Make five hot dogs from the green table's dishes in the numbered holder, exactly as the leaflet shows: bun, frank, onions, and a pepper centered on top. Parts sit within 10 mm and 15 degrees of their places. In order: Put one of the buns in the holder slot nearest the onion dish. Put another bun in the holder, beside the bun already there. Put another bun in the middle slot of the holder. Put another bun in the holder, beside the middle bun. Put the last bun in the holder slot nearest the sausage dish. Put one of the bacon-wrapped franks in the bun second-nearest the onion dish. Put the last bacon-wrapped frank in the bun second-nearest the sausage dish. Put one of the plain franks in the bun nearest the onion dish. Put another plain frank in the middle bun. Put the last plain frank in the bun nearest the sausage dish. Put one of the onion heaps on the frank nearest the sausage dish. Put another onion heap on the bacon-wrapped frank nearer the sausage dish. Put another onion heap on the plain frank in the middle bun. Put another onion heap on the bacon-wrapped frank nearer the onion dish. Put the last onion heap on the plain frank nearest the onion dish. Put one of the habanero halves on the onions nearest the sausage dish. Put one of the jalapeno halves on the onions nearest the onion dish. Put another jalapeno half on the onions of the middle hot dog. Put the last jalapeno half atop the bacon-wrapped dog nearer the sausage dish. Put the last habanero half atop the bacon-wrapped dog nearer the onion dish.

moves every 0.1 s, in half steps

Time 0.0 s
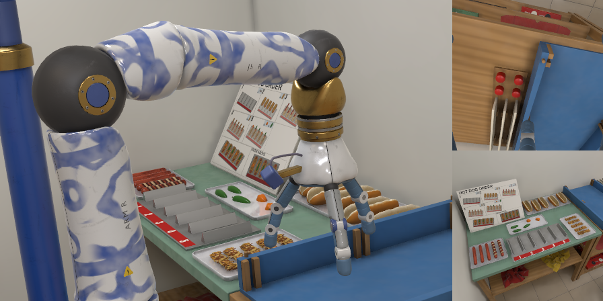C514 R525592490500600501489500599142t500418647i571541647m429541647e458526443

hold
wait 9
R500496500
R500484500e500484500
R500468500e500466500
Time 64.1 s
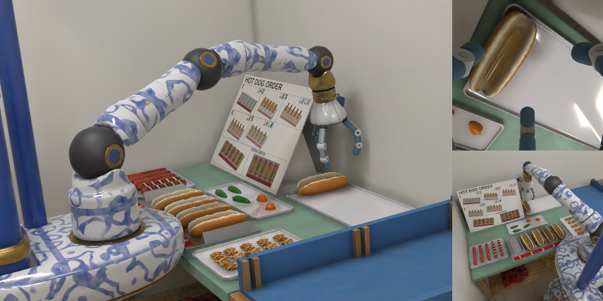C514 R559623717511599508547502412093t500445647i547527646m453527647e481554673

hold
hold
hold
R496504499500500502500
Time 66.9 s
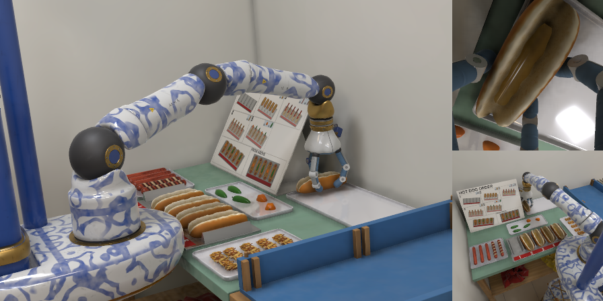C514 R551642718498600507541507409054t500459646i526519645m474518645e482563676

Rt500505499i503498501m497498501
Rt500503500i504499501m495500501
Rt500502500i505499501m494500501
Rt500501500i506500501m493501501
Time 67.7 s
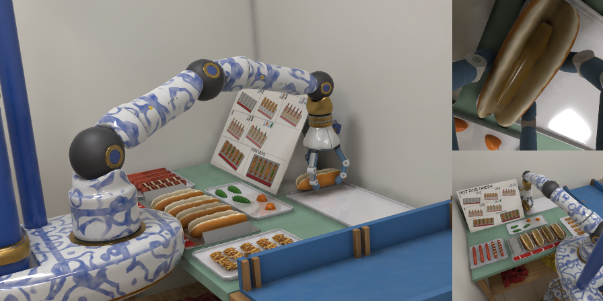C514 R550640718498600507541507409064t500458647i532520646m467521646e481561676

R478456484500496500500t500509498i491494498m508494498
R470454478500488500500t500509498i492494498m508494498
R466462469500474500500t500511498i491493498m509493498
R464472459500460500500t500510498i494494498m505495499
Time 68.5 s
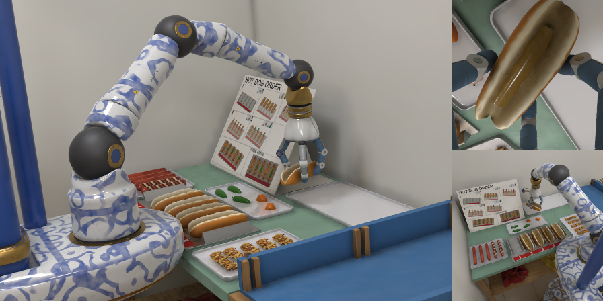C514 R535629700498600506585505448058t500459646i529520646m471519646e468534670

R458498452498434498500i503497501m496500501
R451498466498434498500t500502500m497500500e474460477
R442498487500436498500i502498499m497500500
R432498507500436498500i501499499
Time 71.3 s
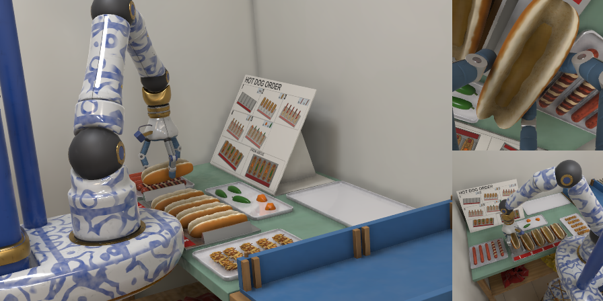C514 R446628732499600501457499590062t500458647i532520646m468520646e436517666

R498512498t500504499i499497500m501498500
R496522499500502498500t500506499i496496499m503496499
R495530497t500507499i495495499m505495499
R495534497m504496499
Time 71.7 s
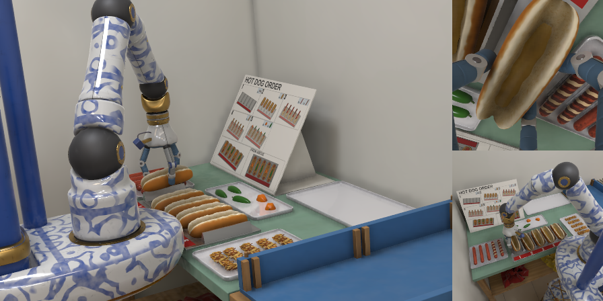C514 R445633731500600500457500590060t500459647i530520646m469520646e435518668

R495534497i497496499m503497499
R497528497t500505499i498497499m501498499
R498520498t500504500i500498500m500498500
R500512500t500503500m499499500
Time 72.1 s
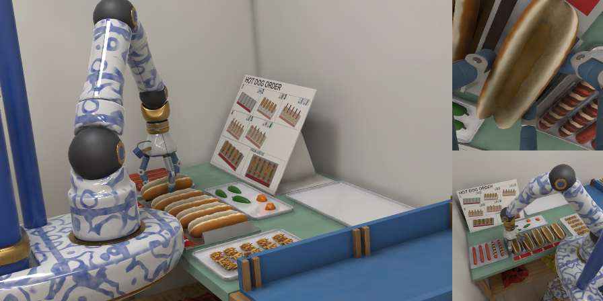C514 R445638731500600501457499590060t500458647i530519646m469520646e436520671

R500510500i501499500
Rt500501500i503500501m497500501
R500508500498500498500t500497499i508503501m493503501
R500506502t500494499i511505501m490504501
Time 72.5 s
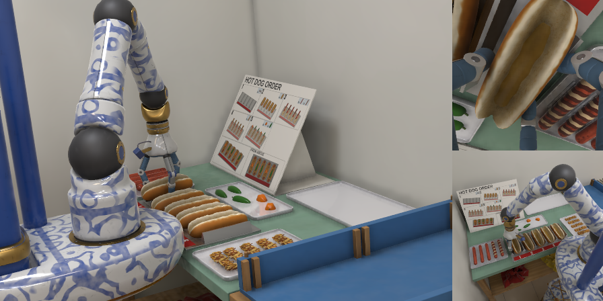C514 R445638731500600501457499590061t500457647i530519645m469519646e436521671

R500504502i512506501m489505501
R498502500t500496500i513506502m489505501
R498500500t500499500i511506502m490505501
Ri510505502
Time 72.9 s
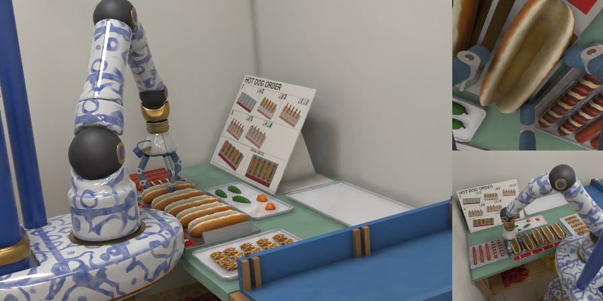C514 R445638731500600500457500590080t500452646i540523646m458524647e436521671

Ri508504501m499501500
Rm502499500
Rm503498500
R500502500
R500496500i503502500
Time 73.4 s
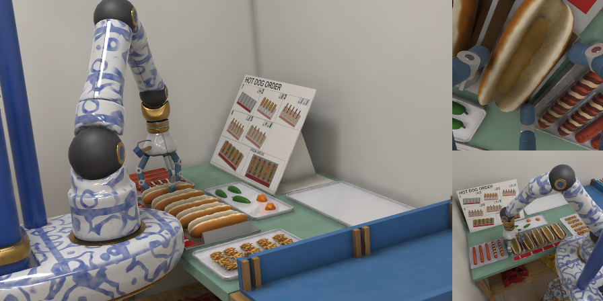C514 R445638731500600500457500590083t500452646i545526647m458524647e436521671

R500488500
R500474498i498499500m501500500
R500462498i496498500
R500458500i495498500
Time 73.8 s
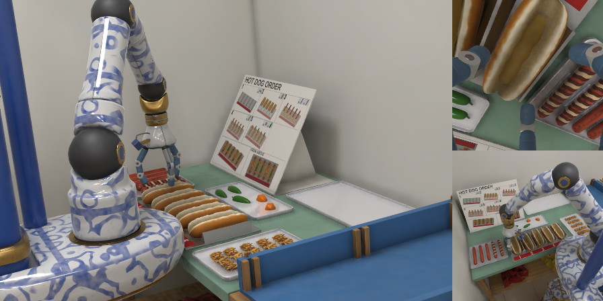C514 R444631731500600500457500590083t500452646i544525647m458524647e435519669

R500462500
R500474500i498499500
R500484500
hold
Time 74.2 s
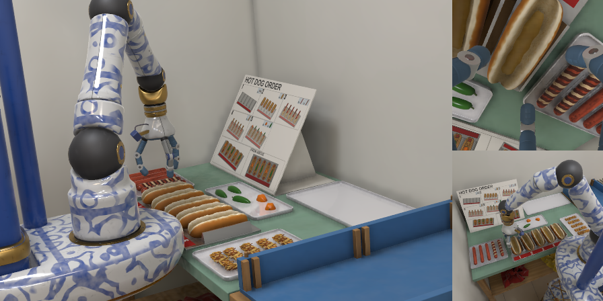C514 R444626731500600500457500590081t500452646i542524647m458524647e435516666

hold
hold
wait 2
B499505500
B498514501
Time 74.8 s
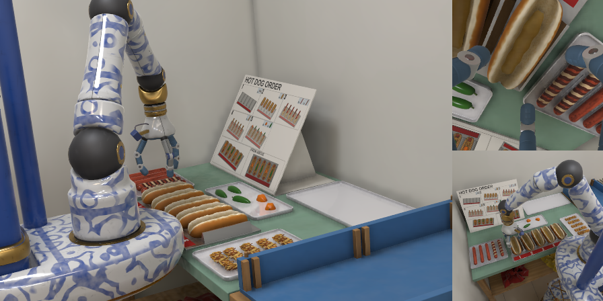C514 R444626731500600500457500590081t500452646i542524647m458524647e434516667

B496523502
B495530503
B494534503
B494535503
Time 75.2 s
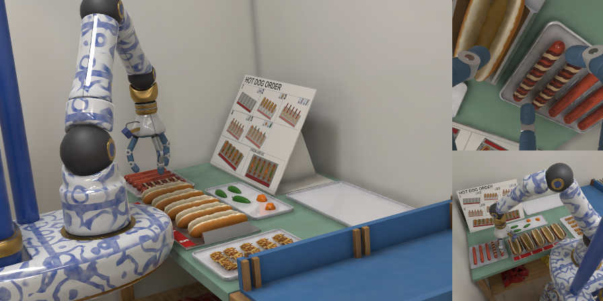C514 R436626742500600500457500590081t500452646i542524647m458524647e427516677

B494533502
B494529502
B496522502
B498512501
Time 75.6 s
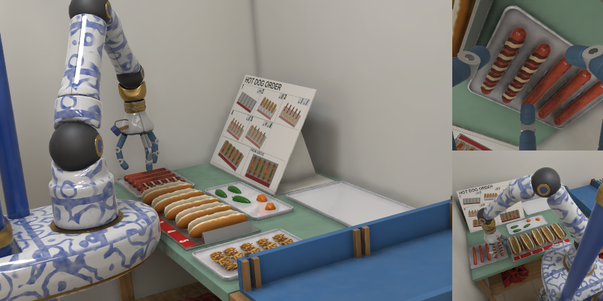C514 R428627752500600500456500590081t500452646i542524647m458524647e419516687

hold
hold
hold
hold
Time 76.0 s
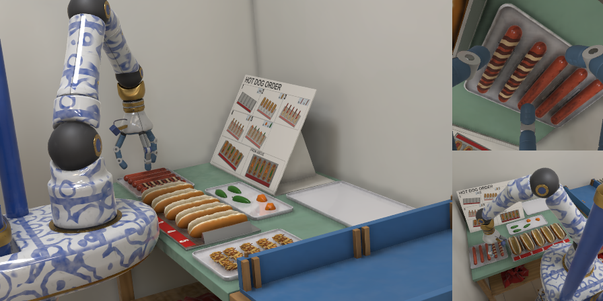C514 R427626753500600500456500590081t500452646i542524647m458524647e419516688

R508500498t500506500i495497500m505497500
R518500498500502500500t500511500i490494500m510494500
R528500496500504500500t500512500i490494500m510494500
R532498495500504500500t500512500i489494500m511494500
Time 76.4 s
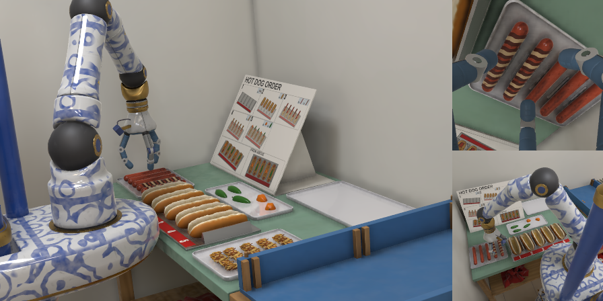C514 R431627753500600500457500590063t500461646i535520647m466520647e420516688

R528498496500504500500t500502500i498499499m502499499
R522500497t500506498i491495497m509495497
R512500499500502500500t500502500i498499500m502499500
Rt500504501i497498501m503498501
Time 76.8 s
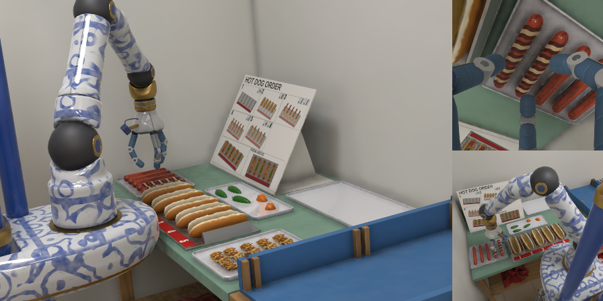C514 R436626752500600500459500591047t500468645i527516645m473516645e422517687

Rt500502501i498499501m502499501
Rt500505499i493496498m507496498
Rt500513495i483490493m517490493
Rt500503499i497498499m503498499
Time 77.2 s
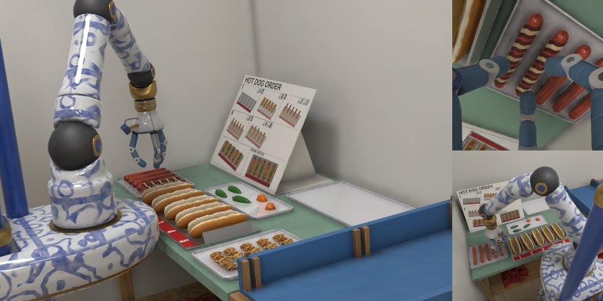C514 R436626752500600500459500591033t500474645i521512644m479512644e422517687

Rt500497501i504502502m495502502
R500500498t500493503i509505504m491505504
hold
hold
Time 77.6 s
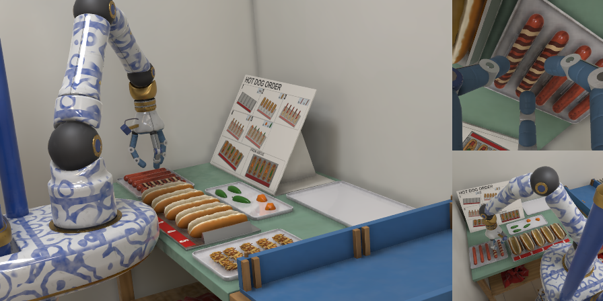C514 R436626752500600500459500591039t500472646i524514646m476514646e422517687

hold
R502508502
R507520503
R513536503
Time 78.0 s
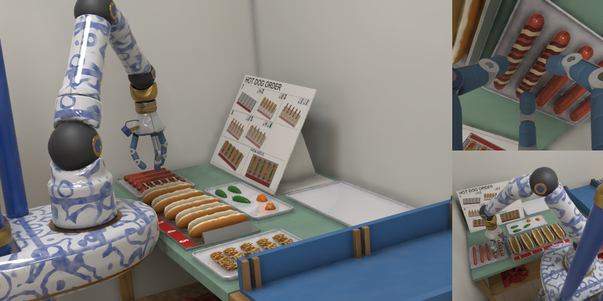C514 R436628752500600500459500591041t500471647i525514647m475514646e422517688

R515550503
R515556503
R515554503500502500500
R511544502
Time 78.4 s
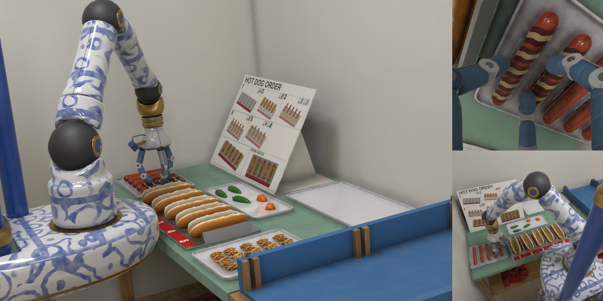C514 R439640753500600499460500592041t500471647i525514647m475514646e425523694

R504532499
R500520500
R500512500
hold
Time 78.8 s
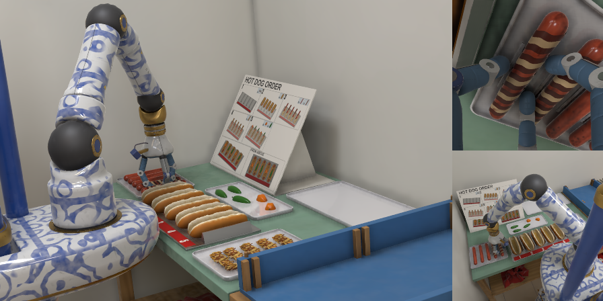C514 R440644753500600500460500592041t500472646i525513646m475514646e426525697

Rt500505500i496498500m504498500
Rt500510500i491496500m509496500
Rt500504499i495498499m505497499
R500506498t500504498i494497498m506497498
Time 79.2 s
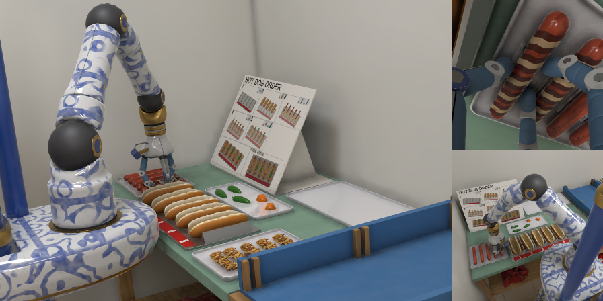C514 R440644753500600500460500592032t500477647i521512646m480512647e426525696

Ri495497497m505496497
Rt500505498i494496497m506496497
Rt500505498i494496497m506495497
Rt500505498i494495497m507494497
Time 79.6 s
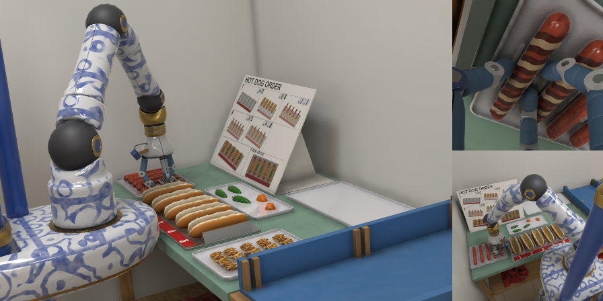C514 R440645753500600500460500592028t500477645i517512644m482512645e426525697

Rt500506498i494494497m507494497
Rt500505498i494494497m507493496
Rt500506498i493493497m507493496
hold
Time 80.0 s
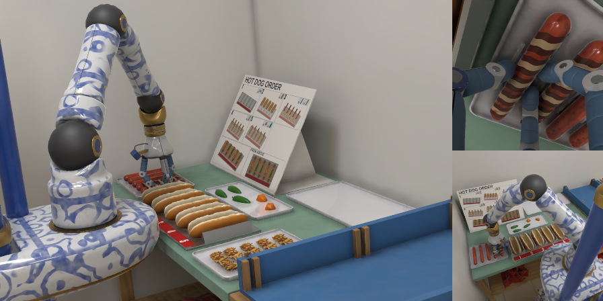C514 R440645753500600500460500592023t500479644i515512644m485512644e426525697

hold
R500498498
R500492498
R500478498
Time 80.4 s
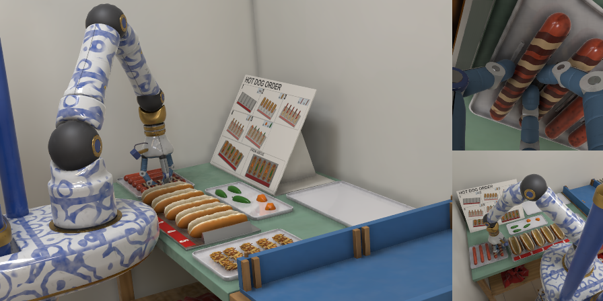C514 R440644753500600499460501592020t500479645i512511643m488510643e426525696

R502462498t500510497i494492496m507492496
R501450496
R503444493
R509450477
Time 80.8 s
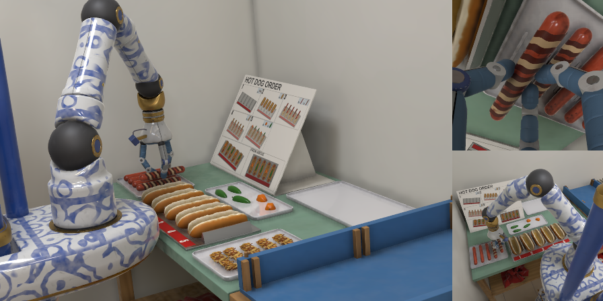C514 R440634752500600500460500592018t500479646i512510643m489510643e425520691

R517462459
R527476437500498500500
R533486421
R537492412
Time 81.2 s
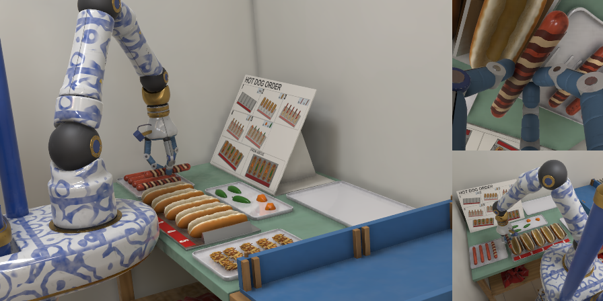C514 R447628738500600501459500591015t500478646i509509642m492509641e426513681

R538496407498500502500t500512495i498495499m501494499
R540498405498498502500
R540498407t500511495i497495498m502494498
R538498407
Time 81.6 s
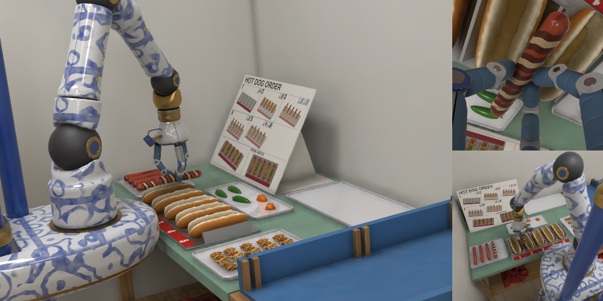C514 R455628717500600501458499591015t500479646i508509642m492509642e428507669

R538496407
R538496407498498500500
R538496407
R538498407
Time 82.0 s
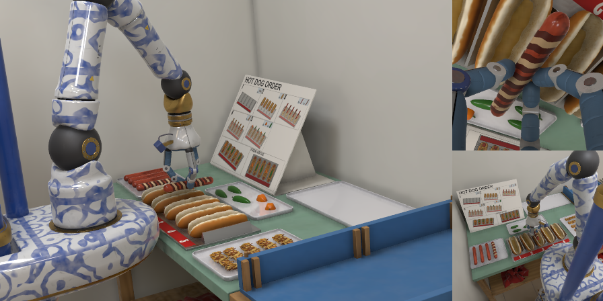C514 R464627697500600501458499591015t500479646i508509642m492509642e428504658

R538498407
R536498416498498498500
R529498430
R521498450
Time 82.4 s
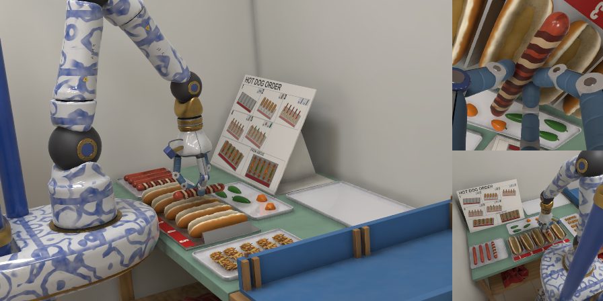C514 R471627680500600501457500590015t500479646i508509642m492509642e427502651

R513498468498500500500
R507498486
hold
hold
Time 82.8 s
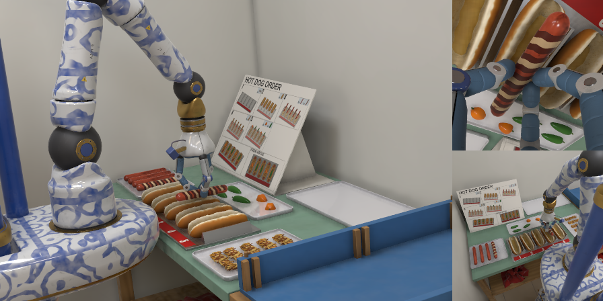C514 R472627678500600500457500590015t500479646i508509642m492509642e427502650

R502506500
R504512499
R506520501
R507526503
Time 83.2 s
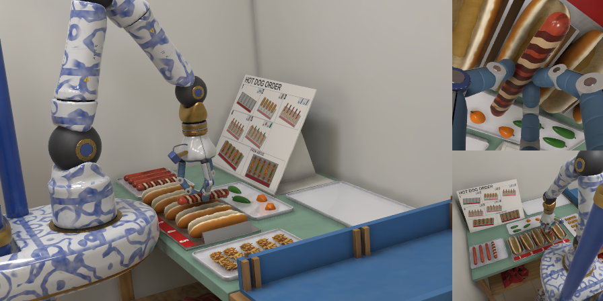C514 R473630678500600500457500590015t500479646i508509642m492509642e430503652

R504526501e517508523
R502522500
R500516500
R500510500t500510496m503495498
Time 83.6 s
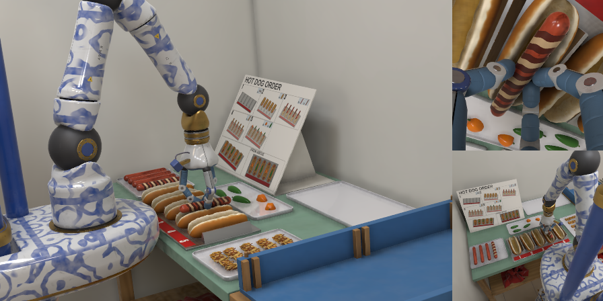C514 R473635678500600500457500590015t500479646i508509642m492509642e433505655

R500504500t500506497i502497500m498497500
Rt500498500i510502503m490502503
Rt500493501i516505504m484506504
Rt500493501i516506504m483506504
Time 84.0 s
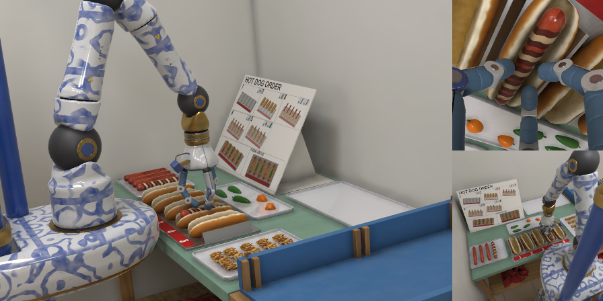C514 R473635678500600500457500590030t500475646i518512645m482512645e434505656

Rt500492501i511504502m488504502
Rt500496500m494501501
Rt500499500
Rt500501500i502500501m498500501
Rm498501501
hold
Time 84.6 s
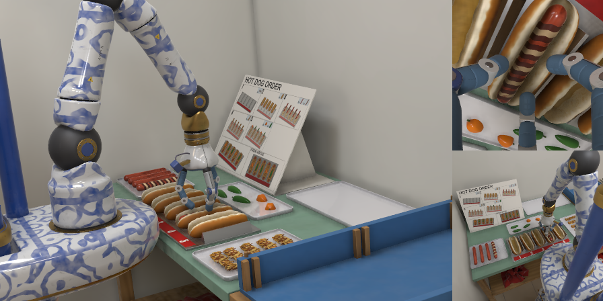C514 R473635678500600500457500590043t500471647i526515647m474515647e434505656

Rm499501501
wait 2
R500492500
R498482502i499500500
R491472514m501500500
R484468530
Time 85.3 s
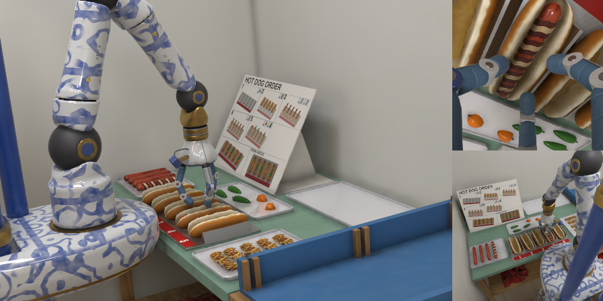C514 R473632679500600500457500590044t500471647i526515647m474515647e431504654

R475474551
R467482569
R459490583
R455496590502502500500
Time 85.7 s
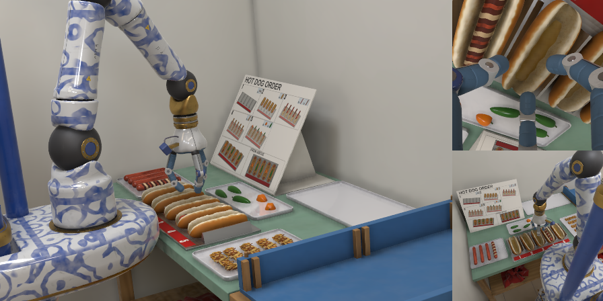C514 R466627693500600499457501590043t500471647i525515647m474515647e427503656

R451498593
R451500593
R453500593
R453500593500502500500
